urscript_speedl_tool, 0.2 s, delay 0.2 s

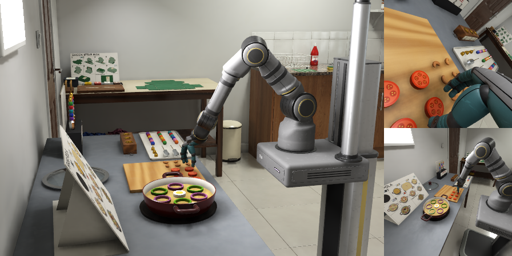R -11 575 1742, 0 100 -1, -55 1 84, 46, tips 13 10 105, 18 69 105, 3 69 105. Base. Camera 1424, 0 24 97, 100 0 0

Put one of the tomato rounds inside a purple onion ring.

speedl(in_tool([0.000, 0.000, 0.000, 0.00, 0.00, 0.00]), a=5)
rq_move(108)
set_thumb([0.000, 0.000, 0.000])
set_index([0.000, 0.000, 0.000])
set_middle([0.000, 0.000, 0.000])
set_base([0.000, 0.000, 0.00])
